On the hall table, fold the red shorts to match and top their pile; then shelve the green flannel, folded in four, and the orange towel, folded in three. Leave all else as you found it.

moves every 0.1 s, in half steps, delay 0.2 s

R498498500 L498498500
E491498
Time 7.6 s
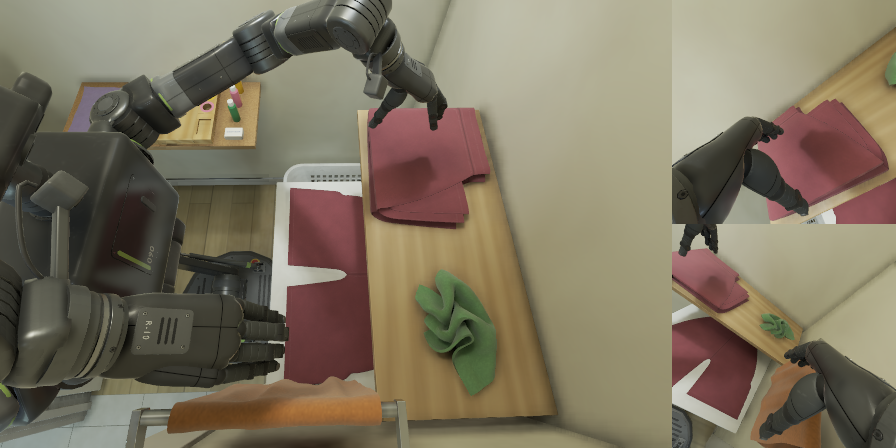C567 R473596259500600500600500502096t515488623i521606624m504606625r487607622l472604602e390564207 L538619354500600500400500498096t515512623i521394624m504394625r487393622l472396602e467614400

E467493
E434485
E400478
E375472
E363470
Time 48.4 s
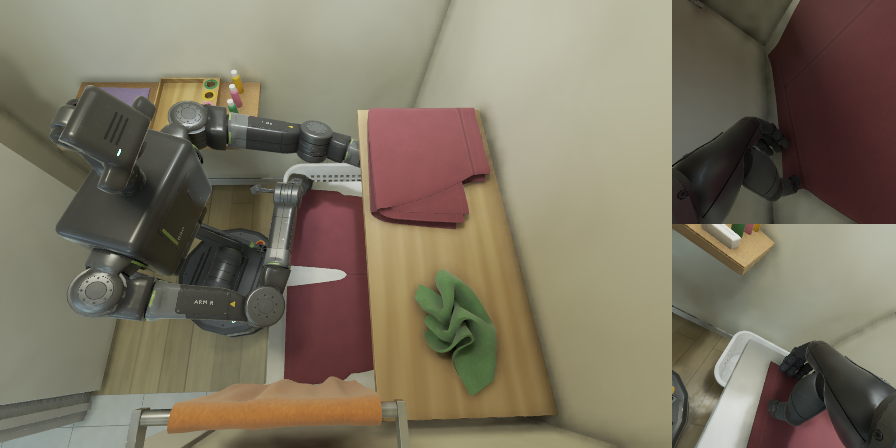C567 R474742379500600500515500599045t515517624i521577625m504577625r488578622l472579609e462696278 L583742352529595511468499595045t515483624i521424625m504423625r488422622l472421609e491686393

R498508498
Rr500499500
R498506498t500504500i500498500m500499500r500495500l500495500 L498506502t500496500i500502500m500501500r500506500l500505500
Rt501514498i500493499m500497499r500494500 Lt501488498i500506499m500503499l500506500
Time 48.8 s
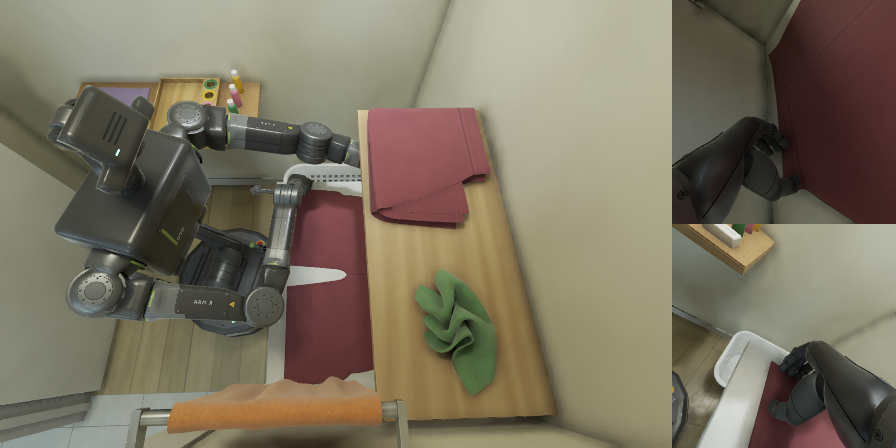C567 R474743380500600500515500599045t515517624i521577625m504577625r488578622l472579609e461696278 L583742352529595511469499595044t515483624i521424625m504423625r488422622l472421609e491685392

Rt502523495i500489498m500494499 Lt501481496i500510498m500505499r500506500
R500504498t502524494i500489498m500494499l500498500 Lt501484497m500505499r500503500l500503500
Rt503522494i500489498m500493499r500497500l500496500 Lt501487497i500509498m500506499r500503500l500504500
R498502498t501508498i500494499m500495500r500495500l500494500 Lt500496500i500505500m500504500r500504500l500505500
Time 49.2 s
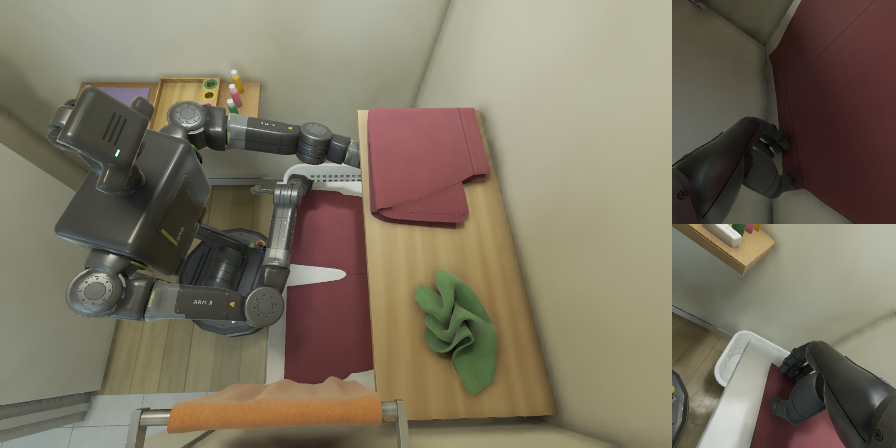C567 R474743379500600500515500599032t515526623i521571624m504574624r488572622l472575609e461696278 L583742352529595510469499595031t516473623i521428625m504426624r488428622l472426609e491686392

Rt500498502i500498501r500494500l500494500 Lt499502502i500502501r500505500l500505500
R498504498t499492504i500501501m500498501r500494500l500495500 L496504502t499506502m500501501r500504500l500504500
Rt499491504i500502502r500495500l500496500 Lt499506502m500501501r500504500l500503500
Rt499492503m500500501l500497500 Lr500503500l500503500
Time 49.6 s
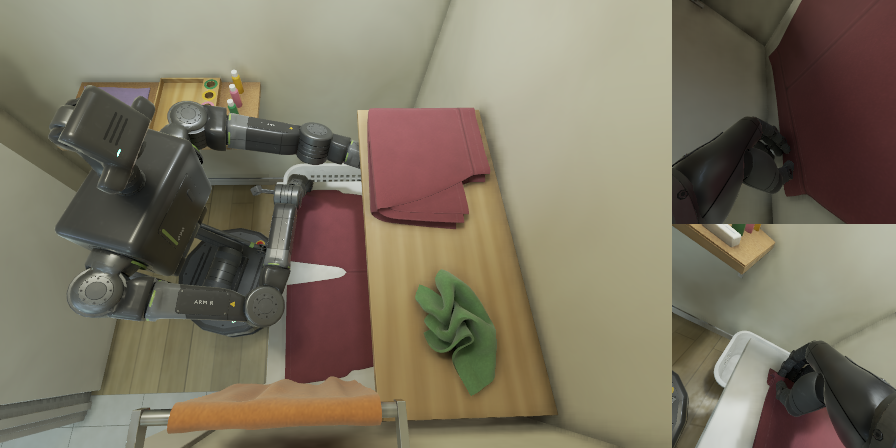C567 R474743380500600500515500599007t517543619i521562623m504567623r488567622l472569609e461696278 L583743352529595510468499595015t516463621i521435624m504431624r488433622l472431609e491686392

R498506496i500503501m500500501r500497500l500497500 Lt500504501i500499501m500501500
Rt499493502i500503501m500500501 Lr500502500l500502500
Rt499492502i500504501r500499500l500499500 Lt500503501r499500500l501500500
Rt499489503i500506501m500503501r500504500l500504500 Lt500504501i500497501m500499500r500496500l500496500
R500506496t499486503i500508501m500505501r500508500l500509500 Lt500506501i500495501m500497501r500492500l500492500
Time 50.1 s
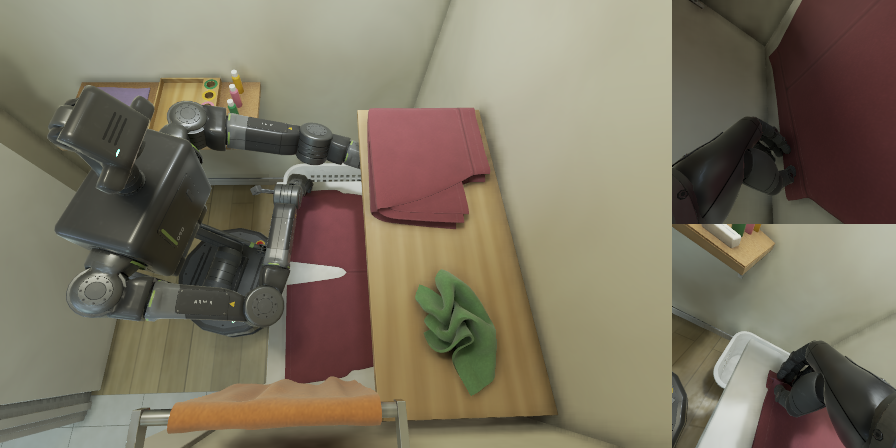C567 R474743380500600501515499599011t516537621i521562624m504565624r488562622l472563609e461696278 L583742352530595510468499595021t515470623i521435625m504433625r487438622l472436609e491686391

Rt499486503i500508501m500506501r500509500l500509500 Lt500506501i500494501r500492500l500492500
R500506496t499485503i501506501m500506501 Lt500506500i501493501r500495500
R499506494t500485502i500502500m500505501 Li501493501m500499500
Rt500484502 Lt500503500i501492501
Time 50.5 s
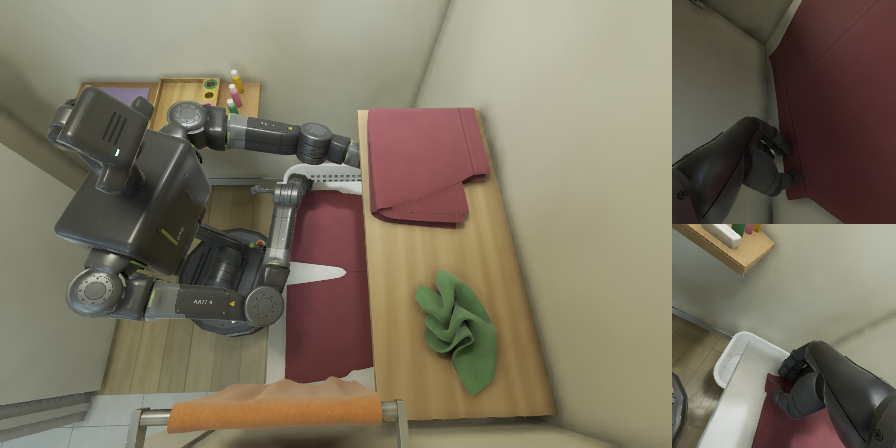C567 R474743380500600501515499599024t515532623i521571625m504570625r488571622l472573609e461696278 L583742352529595511468499595029t515476624i520434625m504430626r487429622l473427609e491686391

R499506494t500488502m500501500r500499500l500499500 Lt500501500i501494501m500501499r500501500
Rt500498501m500499500r500495500l500496500 Lt500496500i500498501r500506500l500506500
Rt501509499i500496499m500497499 Lt501489498i500502500m500503499r500507500l500507500
R499506494t500501500i500499500m500499500r500498500l501498500 Lt501482496i500506499m500505499
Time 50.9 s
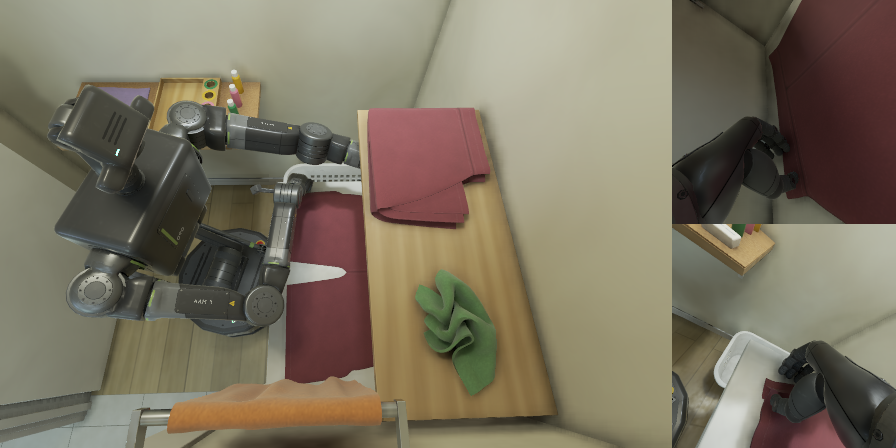C567 R474743380500600500515500599033t515524624i521571625m504573625r488571622l472573609e461696278 L583742352529595511468499595032t515478624i521433624m504430625r487429622l473427609e491685391

R498504496t501511498i500494499m500497499r500498500l501498500 Lt502482495i500507499m500505499
Rt500497501i500500501m500498501r500502500l500502500 Lt501491497i500505499r500502500l500502500
R498504500t500504500i500498500m500498500r500498500l500498500 Lt500500501i500502500m500502500r500503500l500503500
Rt501512497i500495499m500496499r500498500l500497500 L497506506t499506503r500503500l500503500
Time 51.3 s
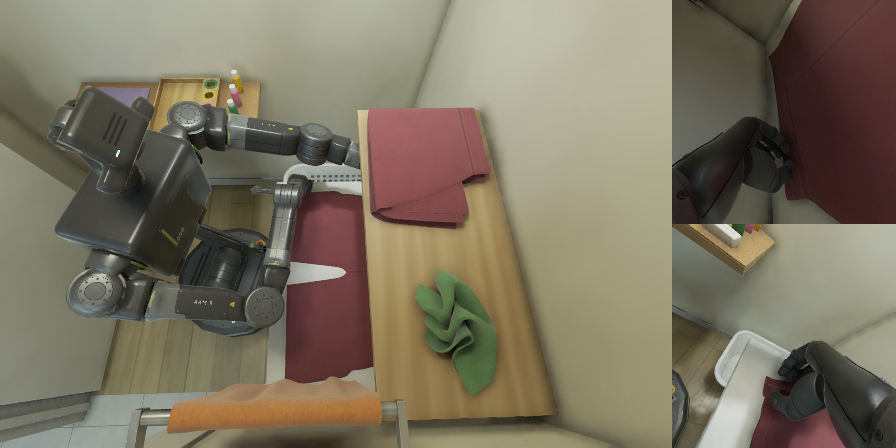C567 R474743379500600500515500599023t516530623i521567625m504569625r488567622l473569609e461696278 L583743351529595511468499595007t517459620i521438624m504435624r487436622l473434609e491686391

Rt502522493i500488497m500493498r500496500 Lt499507503i500499501m500500501
Rt502521492i500489497m500493498l500497500 Lt500499500i500502500m500502500r500502500l500502500
R500502498t502517493i500490497m500493498r500497500l500497500 Lt500498499r500502500l500502500
R500502498t501507497i500494498m500496499r500497500l500497500 Lt500499500m500502500
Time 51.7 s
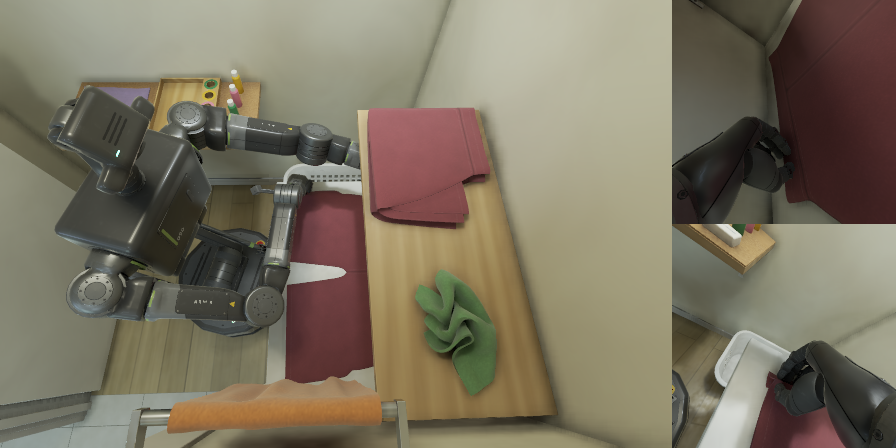C567 R474743379500600500515500599003t517544619i521560623m504564624r488564622l473566609e461696278 L583743351529595510468499595012t516464623i521438624m504436625r487439622l472437609e491686391

R498504498t500502500i500496499m500499500r500497500l500497500 Lt500503501i500500501
Rt500498502i500498500m500500501r500497500l500497500 Lt499504502i500499501m500499501r500501500l500501500
R498504498t499495503i500500501m500501502 Lt500504501
Rt499494503 Lm500500501r500502500l500502500
R498506498t499493503i500501501r500498500l500498500 Lm500501500
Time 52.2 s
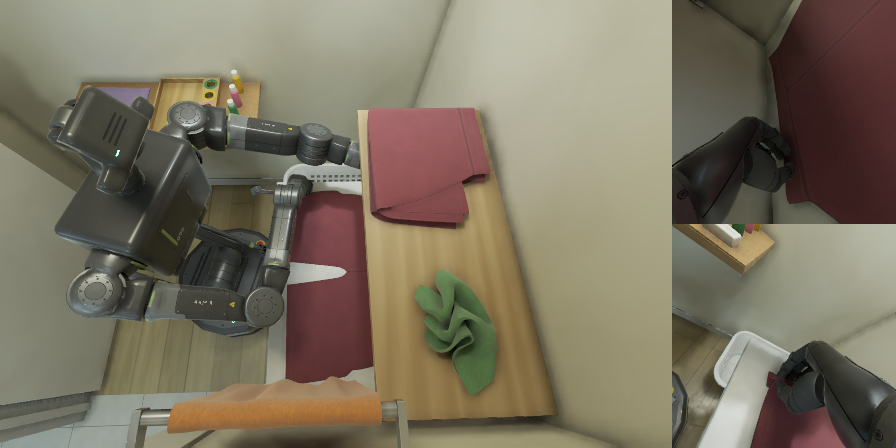C567 R474743380500600501515499599000t516545620i521559624m504561624r488560622l472561609e461696278 L583742352530595510468499595013t515466623i520439624m504437625r487441622l472439609e491685391

Rt499493502r500499500l500499500 Lt500502501m500501500r500501500l500501500
Rt499489503i500504501m500502501r500502500l500503500 Lt500503501i501497501r500496500l500496500
R500506496i500502501m500501501l500503500 Lr500497500l500497500
R500504496t499488504i500502502 Lt501491498i500503500m500503499r500501500l500501500
Rt499495502i500502501r500497500l500497500 Lt502481494i500508498m500506498
Rt500501500i500499499m500499500l500496500 Lt502476491i499511497m500507497
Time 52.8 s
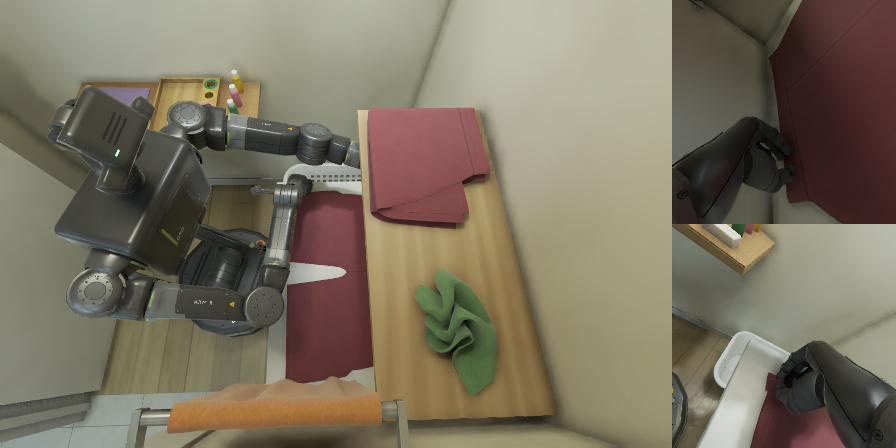C567 R474743380500600501515499599004t516541622i521559624m504561624r488560622l472563609e461696278 L583742352530595510468499595015t515468624i521438624m504438625r487440622l472438609e491685391

Rt501513495i500493497m500495498r500496500l500496500 Lt503474487i499515494m500509497r500502500l500502500
Rt503525489i499486495m500492497 Lt503479488i499514494m500507497r500502500
Rt504528485i499484494m500492497 Li500515494l500502500
R498498500i499484493 L498498500500500500500t499514506i501497502m500497503r500503500l500503500
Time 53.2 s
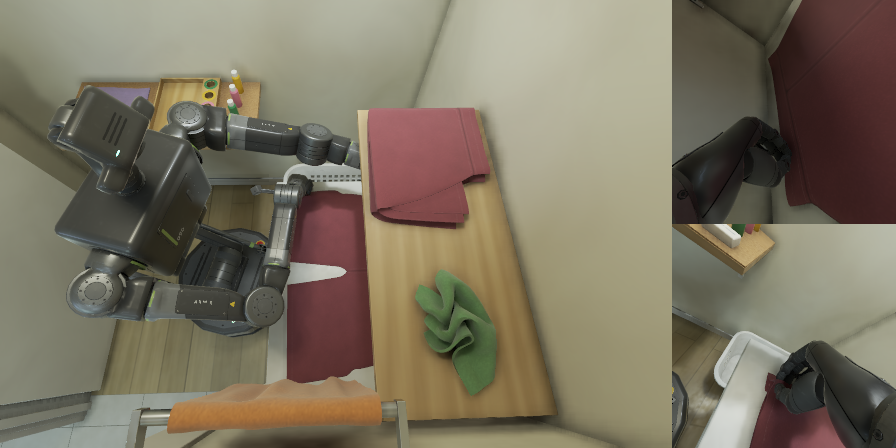C567 R474743380500600500515500599002t516542621i521558624m504559624r488558622l472559609e461696278 L583743352529595511468499595000t516451619i520443623m504445623r487443622l472441609e491685391

Rt504527485i500483493m501492497r500498500l500498500 Lt499511507i501499502m500499503r500505500l500506500
Ri500482493 Lt499509506i500500502m500500503r500505500l500506500
Rm501492497 Lt500501502i500501501m500504501r500506500l501506500
R498500498t504527485i499481492m501491496r500498499l501499500 Lt500496500i500503501m500505500r500505500l501504500
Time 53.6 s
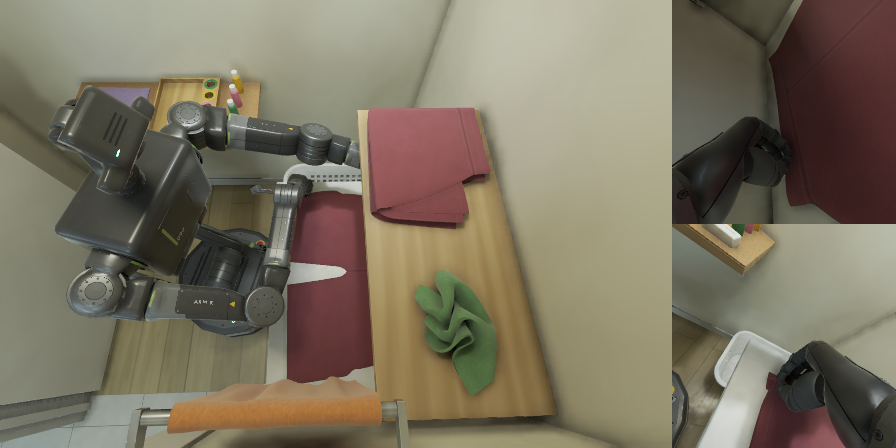C567 R474743380500600500515500599000t515546621i520558624m504557624r488556622l472558609e461696278 L583742352529595510468500595000t515457622i521443624m504445625r487446622l472445609e491685391

Lt500495500i500504501m500506500
Rl500499500 L496492502500498500500t500495500i500505500m500505500
R498500498t503527484m500491496r500499500l500499500 L494482503500494502500t500497500m500499499r500496500l500498500
L492480505500490502500t500507499i500495499m500494499r500490500l500490500
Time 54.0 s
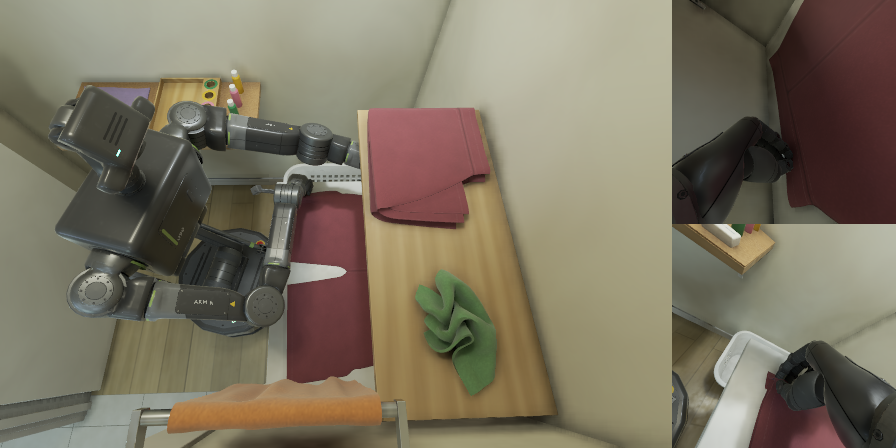C567 R474743380500600500515500599000t517546621i523558625m505557624r488554621l473556609e461696278 L583742351529595510468500595000t515458625i521446626m504450626r487453622l473451610e491685391

L490480501498490502500t500512499i500489499m500487499r500486501l498485500
Ri496480492 L490488505496490502500t501515499i500485500m500484500r500486500l499483500
L490492505496490504500t500519500i500482500m500482500r501485500l500483500
Rl500499500 L491496507496490504500t500518500i500483500m500482500r500485499l501483500
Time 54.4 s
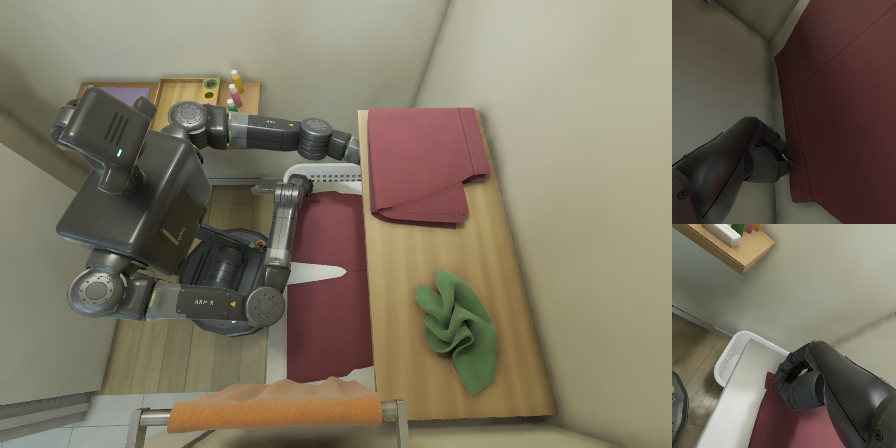C567 R474743380500600500515500599000t517546621i524558625m504556624r488553622l473555609e461696278 L582739352528595511463500593003t515462625i521443625m504445625r487444622l472442610e490685396

Rr500499500 L492496505496492502500m500487500r500489500l500487500
Ri503479491m501492496 L493498507496492502500r500490500l501492499
Rt505527484 L493496507496492502500
L493496509496490502500
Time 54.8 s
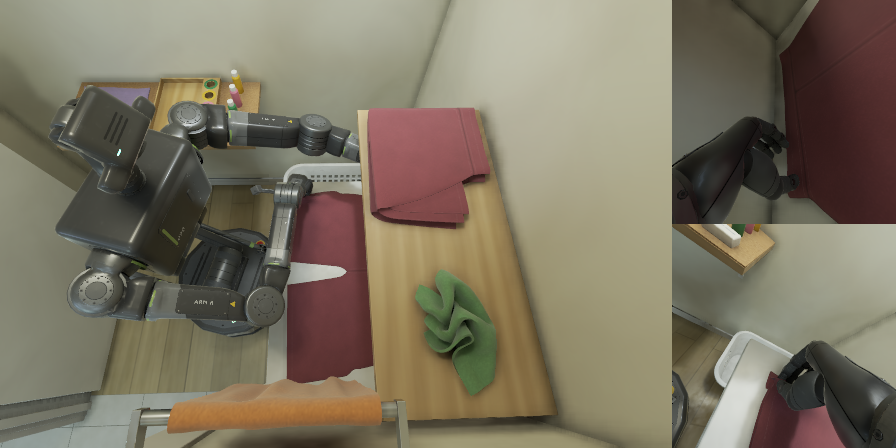C567 R474743380500600500515500599000t515547621i517558625m504556624r488553622l472555609e461696278 L581739353525596510457501590045t515483625i521422625m504423625r488426622l472421610e490686400

Rm500491497 L493496509496490502500
L493498507496492504500
Rr500499500 L495500507496492504500
Rt501527484l500499500 L494504505496490502500
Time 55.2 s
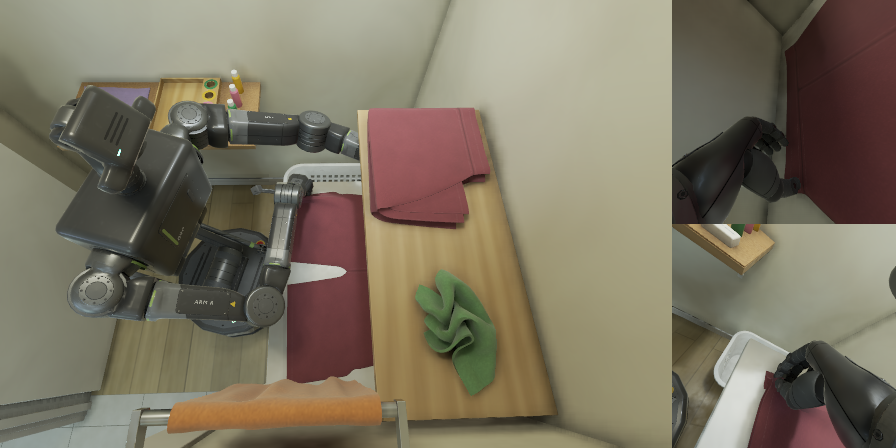C567 R474743380500600500515500599000t519548621i525558625m505554623r488553622l472554609e461696278 L580739355522597509452503587050t515485625i521421625m504421625r488421622l473418609e489687404

L494506505496490502500
Rr500499500 L494504505
Ri495479491
Rm501493496
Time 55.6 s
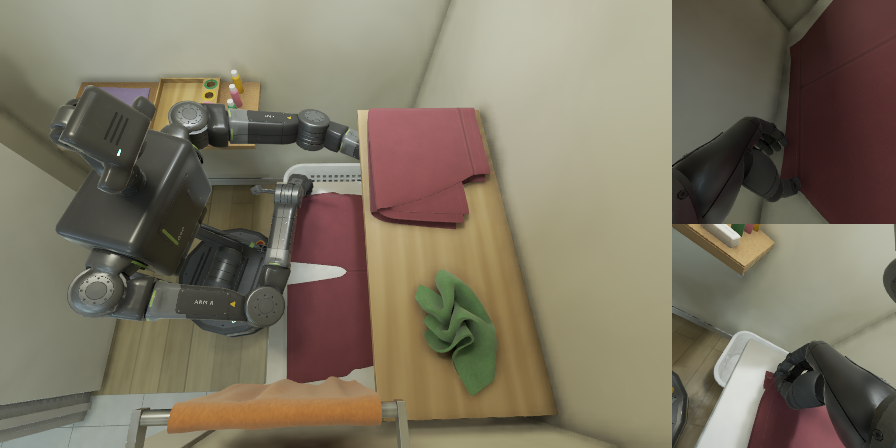C567 R474743380500600500515500599000t519548621i525558625m504553624r487552622l472554609e461696278 L579740356519598508446504584050t515486625i521421625m504421625r488421622l473418609e488688406

hold
Ri503477490
hold
L498496498500498500500
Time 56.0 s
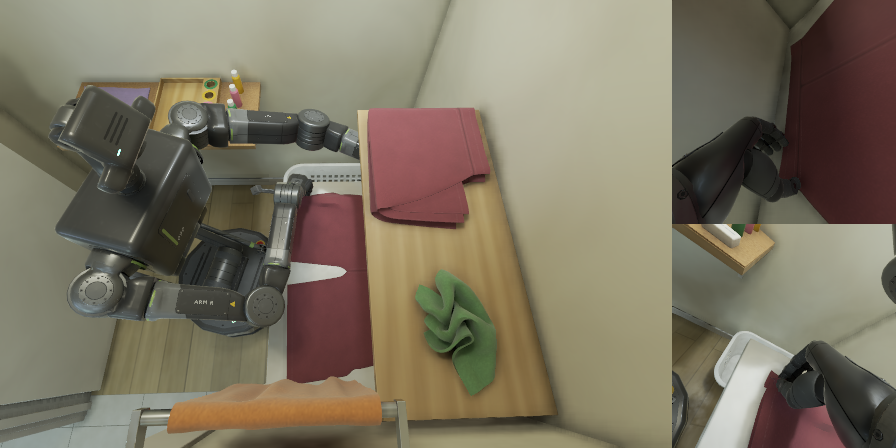C567 R474743380500600500515500599000t517549621i517560626m504552623r487552622l472553609e461696278 L579740357519598507445504584050t515486625i521421625m504421625r488421622l473418609e488688406

hold
Ri494478490m500494497l500499500 L496496498500500500500
hold
hold
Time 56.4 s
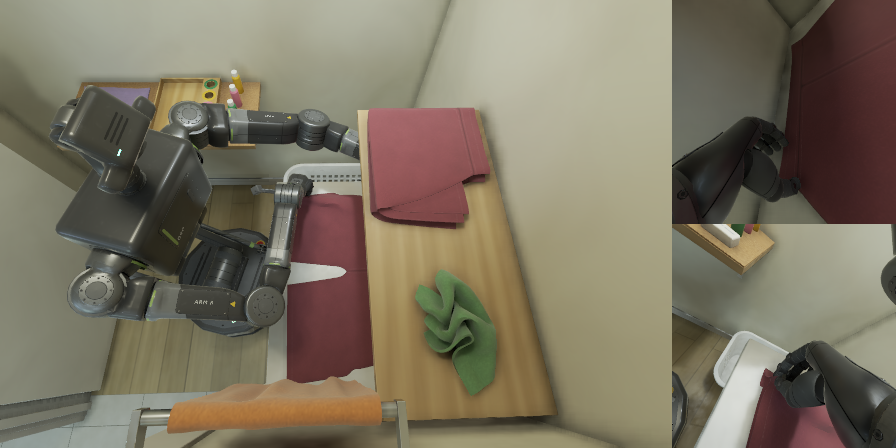C567 R474743380500600500515500599000t521549620i526558626m505552623r487552622l472553609e461696278 L579740357518598507445504583050t515486625i521421625m504421625r488421622l473418609e488688406

Rr500499500 L498498500
hold
L498500498
L498502498
L500506500
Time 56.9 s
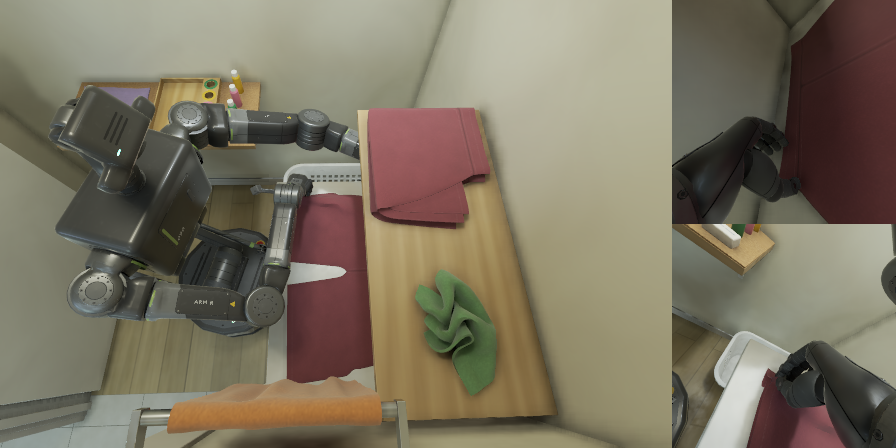C567 R474743380500600500515500599000t519550620i522559626m504551623r487551622l472553609e461696278 L579740357518598507445504584050t515486625i521421625m504421625r488421622l473418609e488688406

L500506500
L500506498
L500504498
L500506500
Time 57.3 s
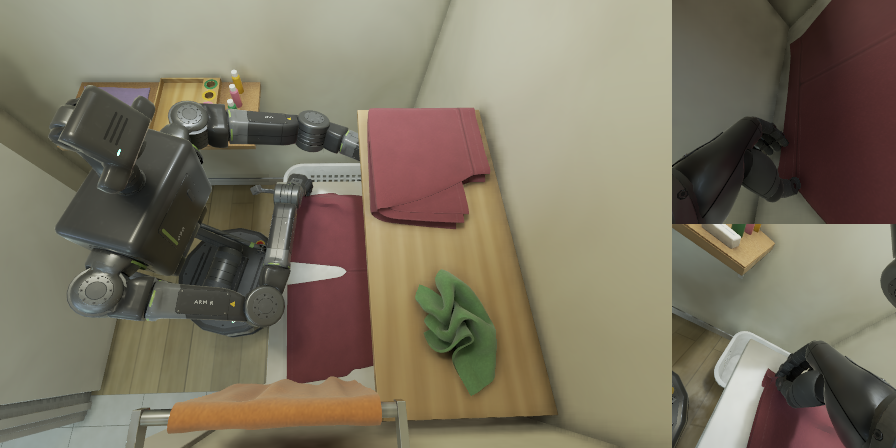C567 R474743380500600500515500599000t519550620i522559626m504551623r487551622l472552609e461696278 L579742357518598507445504583050t515486625i521421625m504421625r488421622l473418609e488688405

L498508500
L498508500
hold
L500510502
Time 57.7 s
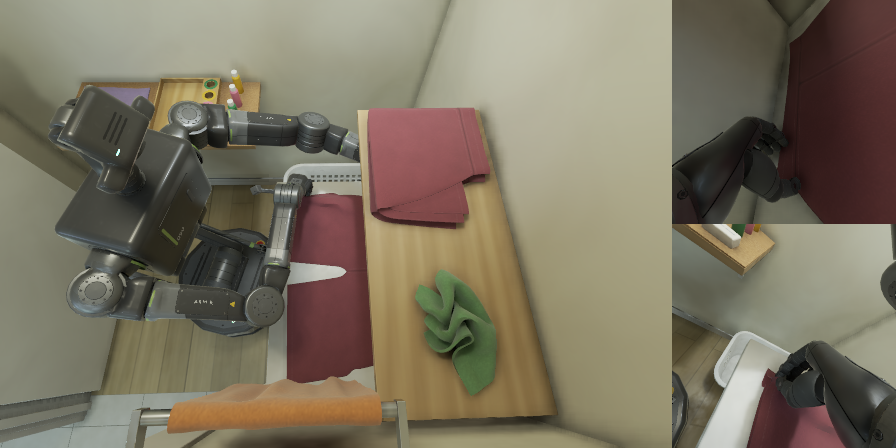C567 R474743380500600500515500599000t519550620i522559626m504551623r487551622l472552609e461696278 L580743357518598507445504583050t514486624i521421625m504421625r488421622l473418609e489689404

hold
L498508502t501496500i500501500m500501500r500504500l500504500
Lt501490499i500504500m500502500r500506500l500506500
L498508502498500498500t502480497i500509499m500505499
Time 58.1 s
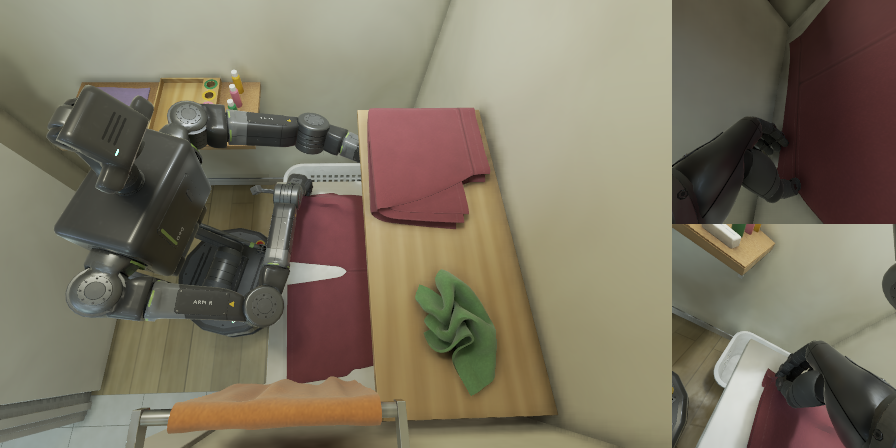C567 R474743380500600500515500599000t519550620i522559626m504551623r487551622l472552609e461696278 L580743357518598507445504583051t515486624i521421625m504421625r488421622l473418609e489689403

Lt503468492i500516497m501508498l500503500
Lt503465488i499520495m501511497r500503500l500503500
Lt502477492i499516497m500509498r500505500l500505500
L496506502500500498500t500493499i500509499m500507500r500507500l500507500
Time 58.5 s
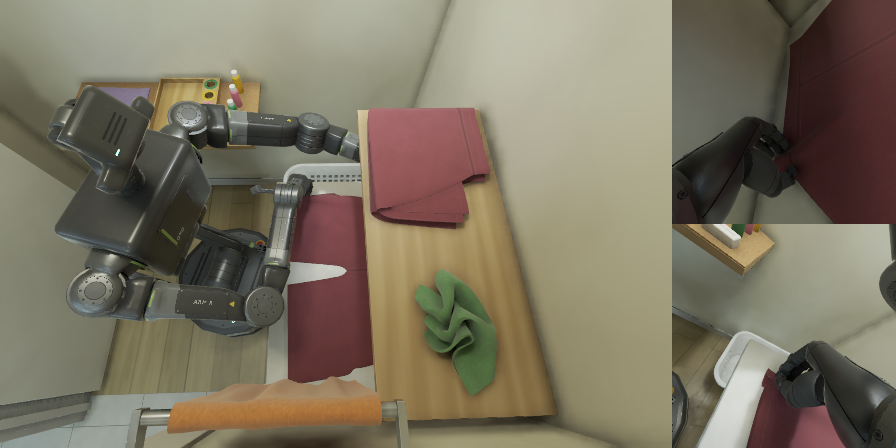C567 R474743380500600500515500599000t519550620i522559626m504551623r487551622l472552609e461696278 L580743357519598506445505583012t517458618i521434623m504429623r488427622l473425609e488689404

L496506502498500498500t499504503i500504501m500503501r500507500l500507500
Lt499505503i500502500m500501501
L496510504t499510504i500499501m500499501r499500500l500500501
L496510504500500500500t499514504i500497501r500498500l500498500
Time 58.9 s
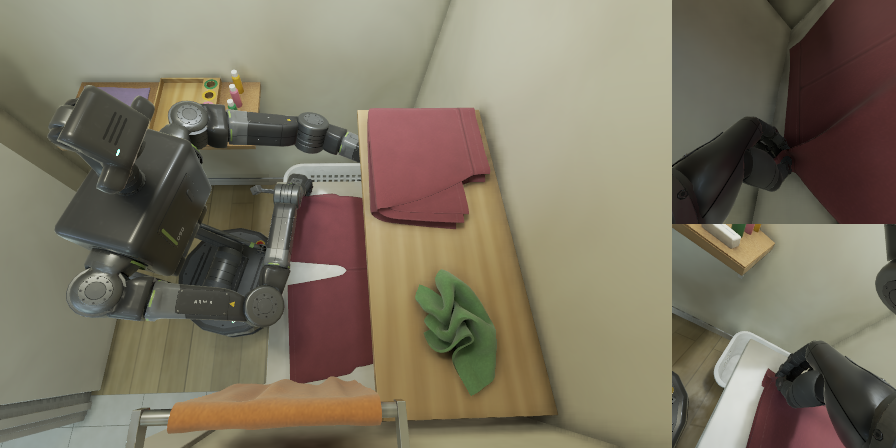C567 R474743380500600500515500599000t519550620i522559626m504551623r487551622l472552609e461696278 L580743356520598504445508583005t517456619i521437624m504435624r488434622l473432609e488690404

Lt499514504i501495502m500498501r500497500
Lt500508503r500502500l500502500
L498512502502502500500t500501501i500498500m499500500r500504500l500504500
L496512502500502500500t501491498i500504499m500503499
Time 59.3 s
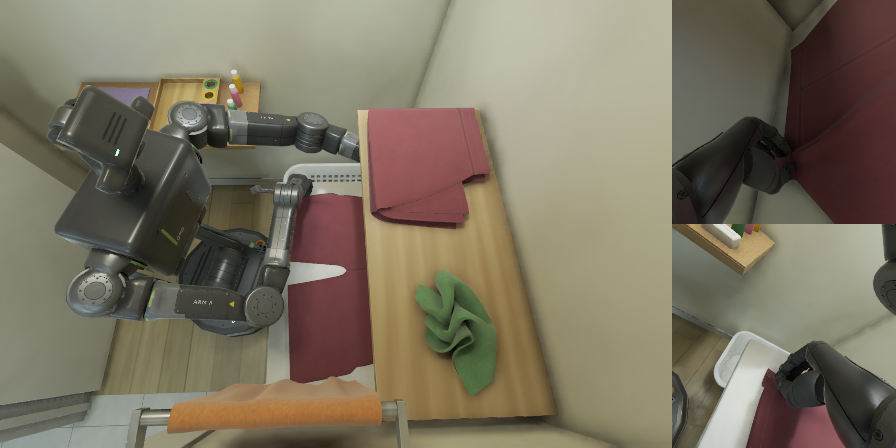C567 R474743380500600500515500599000t519550620i522559626m504551623r487551622l472552609e461696278 L580743357521598503445509583016t515465622i521436624m504433625r488433622l473431609e488690405

Lt502481493i499510497m500506498
L496510502500500500500t504472487i499516495m501509497
L496508502500500500500t504476488i500516495m500508498r500502500l500501500
Li500516495m500507498l500502500
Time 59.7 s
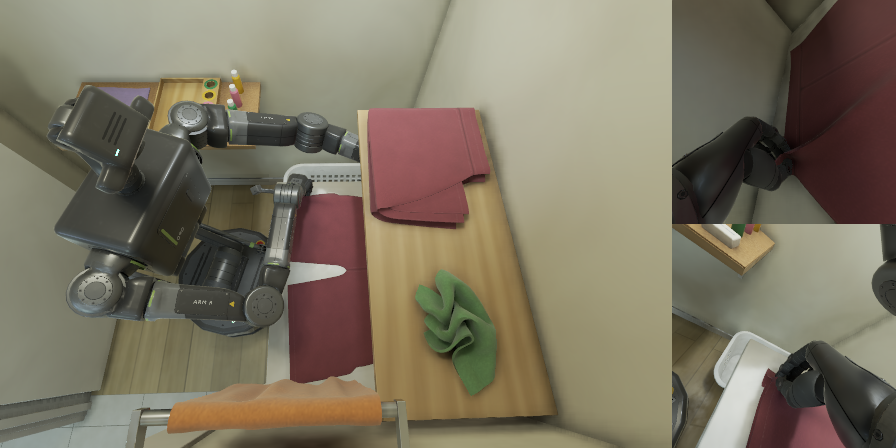C567 R474743380500600500515500599000t519550620i522559626m504551623r487551622l472552609e461696278 L580743356521598502446510584003t516455620i520438624m504437624r488437622l473435609e488691405

L496508502500500500500t504479489m500508498r500502500l500503500
L496510502t503478488i499518494m501509497r500503500l500503500
hold
Lt504477487l500502500
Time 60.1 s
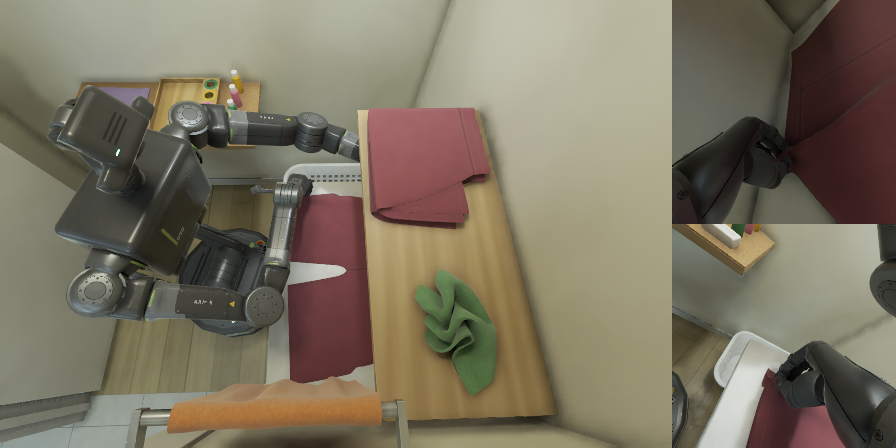C567 R474743380500600500515500599000t519550620i522559626m504551623r487551622l472552609e461696278 L580743357522597501446511584001t516454620i521438624m504438624r488439622l472438609e487691406

Lt504476487i499519493m500509497r500502500
hold
Lm500510496l500501500
Lt504476486
Ll500501500
R498498500502500500500 L498508502504500500500
R498496502 L498504504508502499500
R498490504506500499500 L499498508510504497500
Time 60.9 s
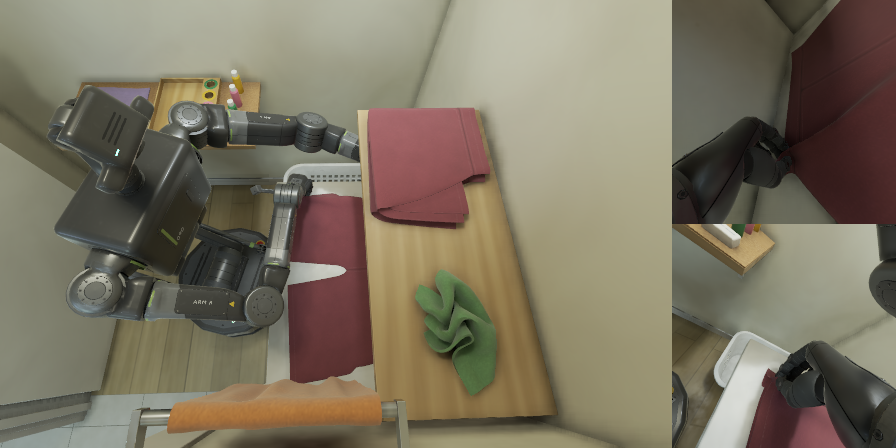C567 R474743380500600500515500599000t519550620i522559626m504551623r487551622l472552609e461696278 L580743357522598501446511584001t516454620i520438625m504438625r488442622l472440609e487691406

R499484508508500497500 L499492510512504495500m500510496
R497482510510502497500 L499486514511506493500t504475486i500520492r500501500
R495482516512502497500 L499484516511506493500
R496486518516502497500 L500484518509506491500
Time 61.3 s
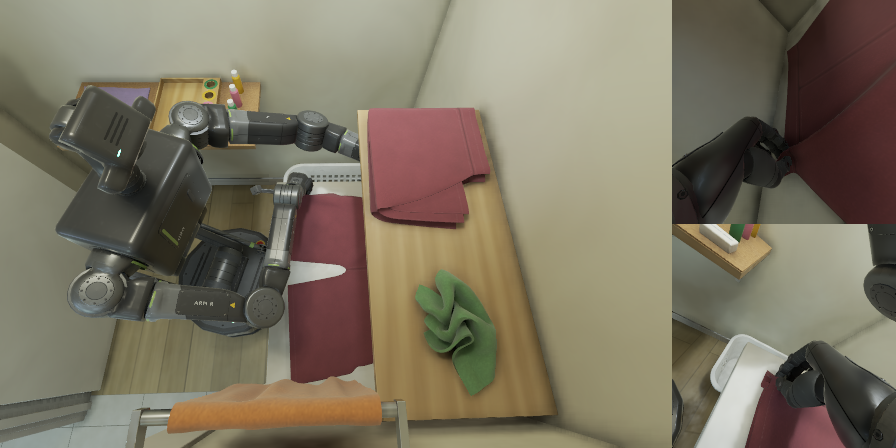C567 R474741381501600505515495599000t519550620i522559626m504551623r487551622l472552609e461697278 L581742359525596507450507586001t516454620i521438625m504438625r488443622l472441609e487690408

R496490520518502496500 L500488520509506491500m501511496l500501500
R496492522520502496500 L498490522507506491500
R496492524520502496500 L498490522507506493500
R496494526520502496500 L498490526507504493500i497520492
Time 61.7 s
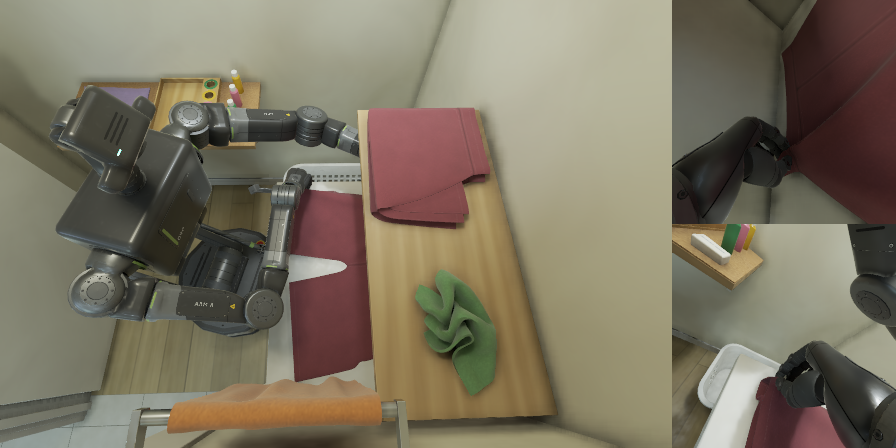C567 R474739386503599515516485598000t519550620i522559626m504551623r487551622l472552609e460699277 L581740362531595511453505588001t517454620i523438625m504438625r488443622l472441609e487689410

R497494528520502496500 L499492528507504493500
R495494531520502496500 L497494530505504493500
R495494535518504496500 L497494532505506493500i500521492
R495494537518504496500 L497494532507506491500i500521492
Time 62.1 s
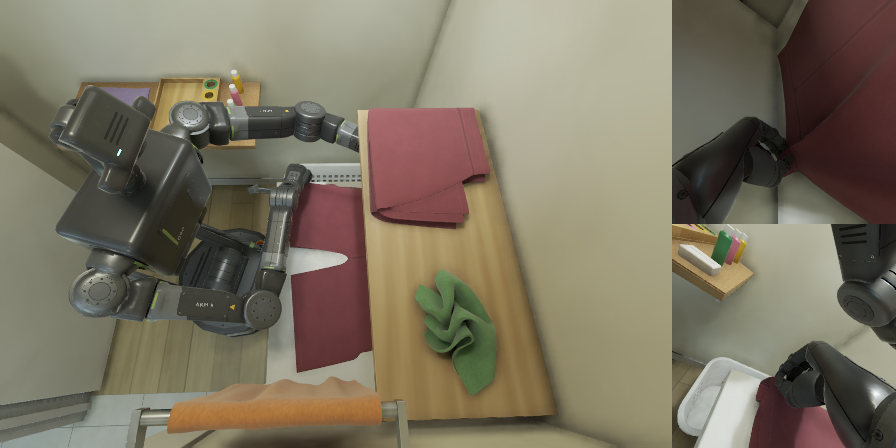C567 R474737393506595529517470594000t519550620i522559626m504551623r487551622l472552609e457705278 L581739369536592515457503590000t516454620i520438625m505439625r488443622l472442609e485689416

R496496539520502496500 L497494536507504491500r500501500
R494496539520502496500 L498494538507504493500
R494498541518502496500 L498494540505506493500t503474486
R494498541518502496500 L497496534505506493500i499521492
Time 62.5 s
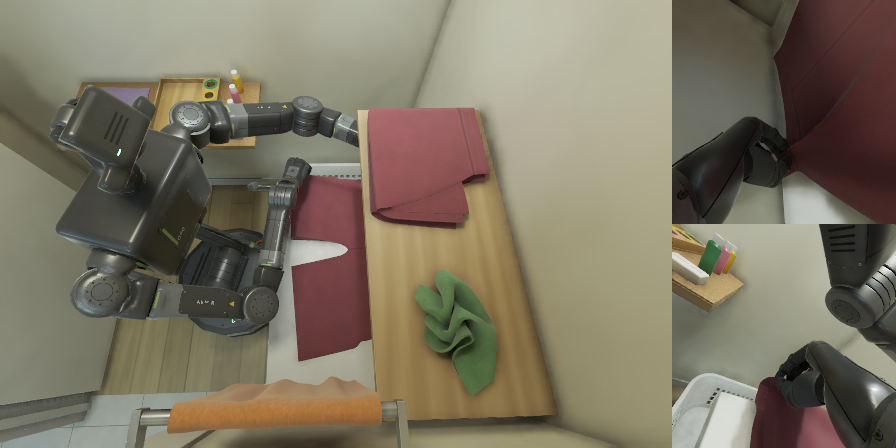C567 R474737401509591541518458589000t519550620i522559626m504551623r487551622l472552609e454711282 L581738377541589518460500592000t517454620i521438625m505439625r488444622l472442609e483689421

R495498537516502497500 L497496532505504493500t503474485l500501500
R494498527512502499500 L498498524504502496500
R496498520508502499500 L498498520i500522491m500511495
L497498510502500498500
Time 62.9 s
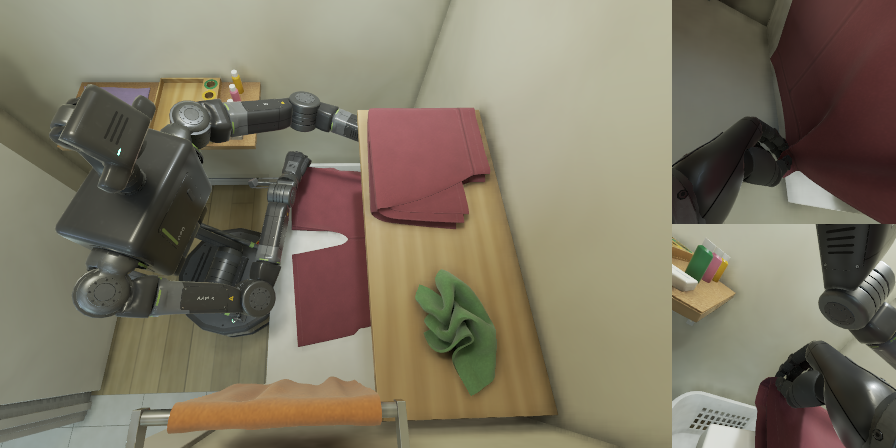C567 R473737409511586550518449584000t519550620i522559626m504551623r487551622l472552609e451715287 L581737383546587519463499593000t516454621i520438625m505439625r488444622l472442609e481689425

R496498504 Li499522491r500501500
L498496498
Lt502474485
hold
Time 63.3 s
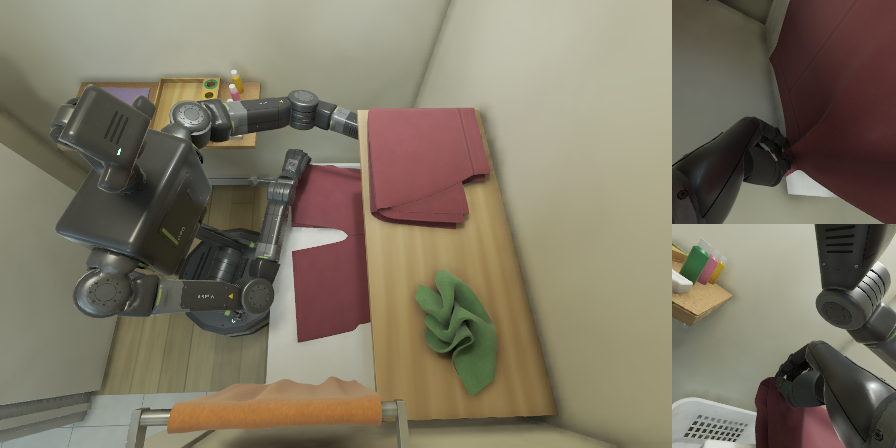C567 R473737410512585551519448583000t519550620i522559626m504551623r487551622l472552609e450716289 L581738385546586519463499593000t518453621i523438626m504439625r488445622l472443609e480690426

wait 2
R498496504504500500500
R501494512508500497500 L498494498500500498500
R504492518512500497500e501496510 L498490496500502496500
R506490520516500497500e505492510 L497488494502502496500
R508488517520500496500e507490507 L499488492501500494500
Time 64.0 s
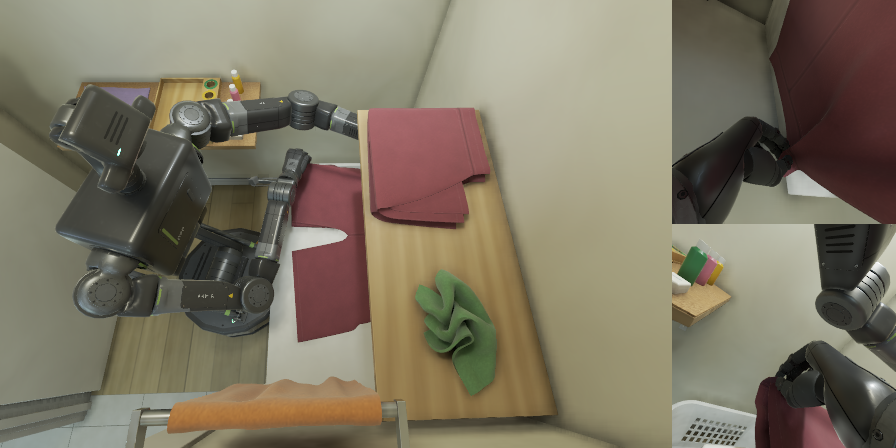C567 R474736411512584553518446582000t519550620i522559626m504551623r487551622l472552609e449716289 L581737385546586519463499593000t517453621i523438626m504439625r488445622l472443609e480690426

R507484513520500496500e503498506 L499486490501500494500
R506480503512502497500e500498502 L499484488501500494500e500492504
R503476494502502500500e502498498 L499482484501500494500
R502470480494504501500e507492489 L498478482
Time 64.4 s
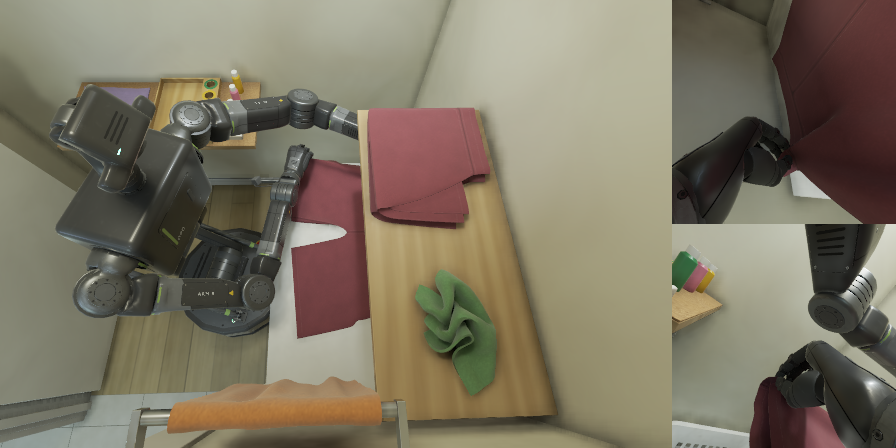C567 R476734415514577562517436575000t519550620i522559626m504551623r487551622l472552609e450715290 L582736384550585520464500593000t517453621i523438626m504439625r488445622l472443609e480689427

R503468468488504503500e512488479 L496480480502500496500
R504464455488504503500e525470468 L498476476502500496500
R503462447488504503500e528460457 L497478472502500496500
R504464439486504503500e530454451 L499478472502500496500
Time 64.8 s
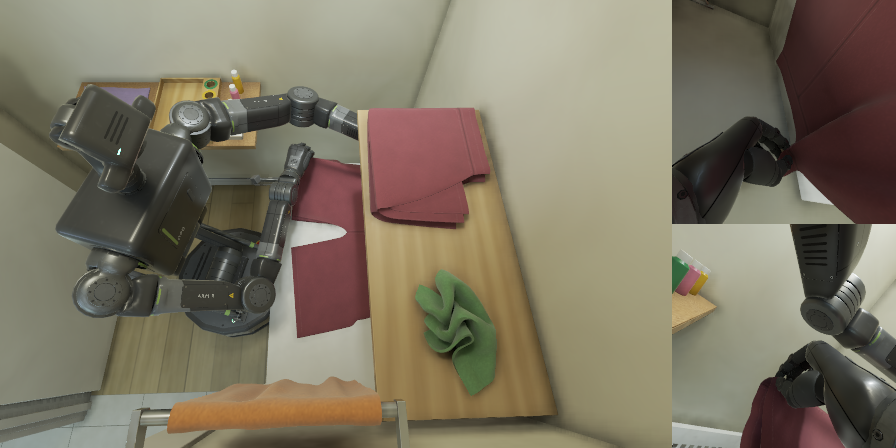C567 R477728411514579559519439577000t519550620i522559626m504551623r487551622l472552609e453712286 L582732380553582521464500593000t517453621i523438626m504439625r488445622l472443609e481687427

R502466438486504503500e531444447 L497480470502500496500
R502470436486504503500e529444445 L497482472501500494500
R502472438488504503500 L499482472501500494500
R500480440486502503500 L499488472502500496500
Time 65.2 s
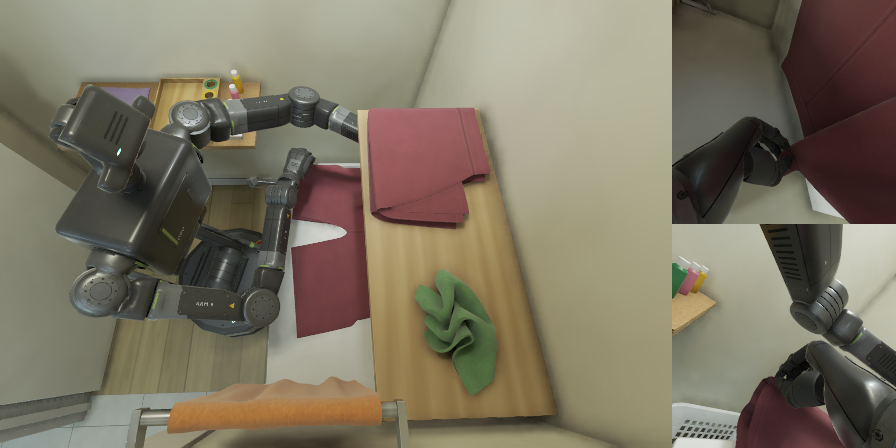C567 R478723400514584553522446581000t519550620i522559626m504551623r487551622l472552609e457705278 L582728375555581521464500593000t517453621i523438626m504439625r488445622l472443609e481686426

R501484444486502503500 L499488472502500498500
R501488446484502505500 L498494474
R501490448482504506500 L498494474
R503490445482504506500 L500494474
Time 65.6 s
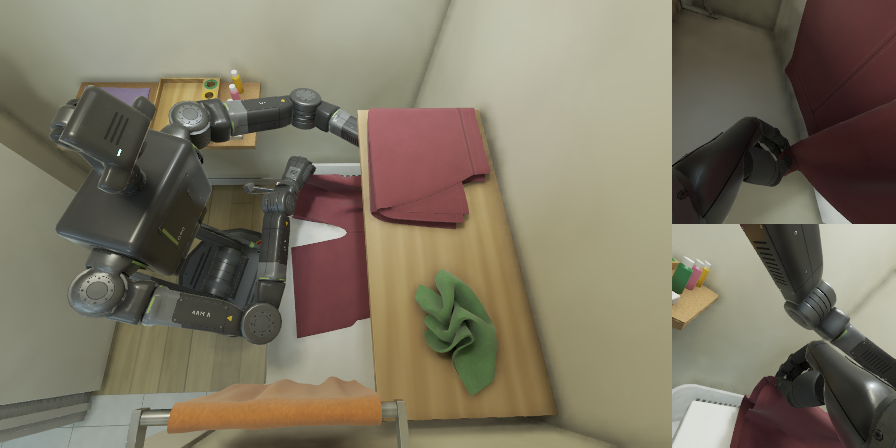C567 R478719388514589544525454585000t519550620i522559626m504551623r487551622l472552609e460697268 L582726370557579522464500593000t517453621i523438626m504439625r488445622l472443609e483686424

R501492448482502506500 L500494474
R503492445482502506500 L499494472
R501492446482502506500 L499494472
R501492444484504505500 L499494472
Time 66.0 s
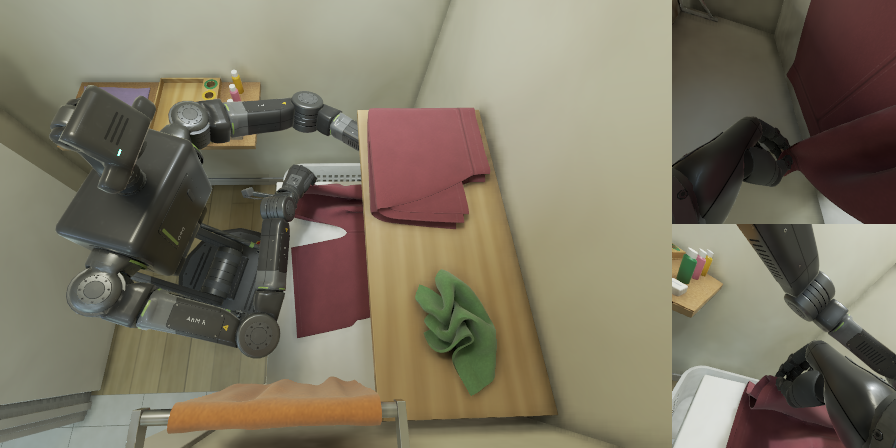C567 R479717377511594534529465589000t519550620i522560626m504551623r487551622l472552609e461690261 L582725365557579522464500593000t517453621i523438626m504439625r488445622l472443609e484686421

R501494444484504505500e499462468 L499494472
R501496444482502506500 L500496474
R501496444482502506500 L501496472
R499496450484502505500 L500496476
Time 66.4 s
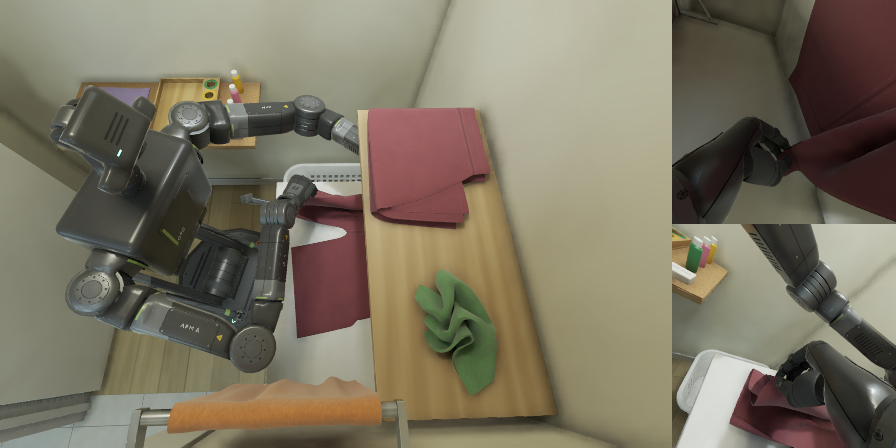C567 R480717364507597521533478592000t519550620i522560626m504552623r487551622l472552609e461681253 L583725359557579522464500593000t517453621i523438626m504439625r488445622l472443609e486686416

R500496456486502505500e492492481 L500496476
R499496466490502503500e493500487 L498496482
R498498476494502503500 L499496488
hold
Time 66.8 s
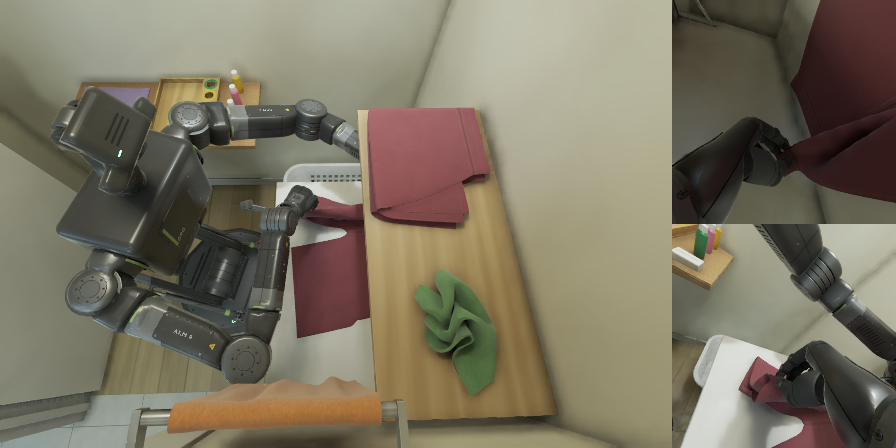C567 R480716354504599511534488593000t519550620i522560626m504552623r487551622l472552609e459678248 L583725354557579522464500593000t517453621i523438626m504439625r488445622l472443609e487686413

R499498494498500500500 L498498496
R498496498498500500500
hold
hold
